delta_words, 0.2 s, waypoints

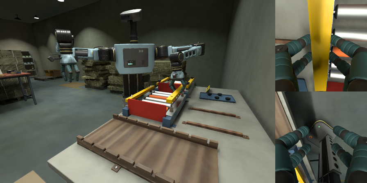R -378 119 690, 0 100 0, -78 0 63, 39, tips 19 -28 131, 19 28 131, -19 28 131, -19 -28 131. L 271 239 812, 10 99 -6, -86 11 51, 25, tips 19 20 130, 19 -21 130, -19 -21 130, -19 20 130. Base. Camera 379, -1 28 96, 100 3 0

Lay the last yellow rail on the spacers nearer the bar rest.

R right 0 close 1t500500500i500500500m500500500r500499500 L down 3 away 2 close 15t500479491i500536482m500535482r500466482
